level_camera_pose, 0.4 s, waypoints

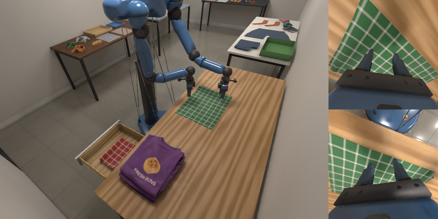R 184 915 1177, 1 100 0, 7 0 100, 54. L 463 917 1144, 0 100 1, -8 1 -100, 54. Base. Camera 1798, -3 68 73, 100 4 0
R546729544501600500507500600054 L616729536500600501492501400054 B500500500

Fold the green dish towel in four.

B506553430
